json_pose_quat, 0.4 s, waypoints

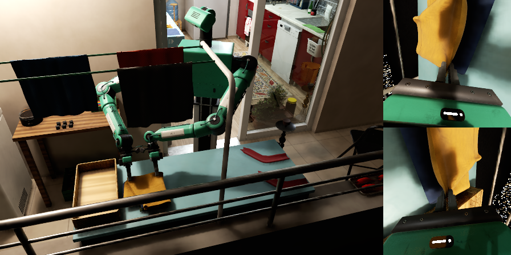R 629 -320 873, 57 26 -78, 70 34 63, 7. L 564 -186 872, 58 26 -77, -69 -34 -64, 7. Base. Camera 1677 205 2013, -80 -14 -58, -18 98 1
{"right": {"position": [0.629, -0.320, 0.873], "rotation": [0.185, 0.501, 0.798, 0.278], "gripper": 0.007}, "left": {"position": [0.564, -0.186, 0.872], "rotation": [0.283, -0.797, 0.500, -0.187], "gripper": 0.007}, "base": [0.000, 0.000, 0.000]}

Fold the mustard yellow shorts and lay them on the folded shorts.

{"right": {"position": [0.616, -0.326, 0.857], "rotation": [0.208, 0.493, 0.785, 0.312], "gripper": 0.005}, "left": {"position": [0.550, -0.191, 0.857], "rotation": [0.315, -0.785, 0.492, -0.208], "gripper": 0.005}}
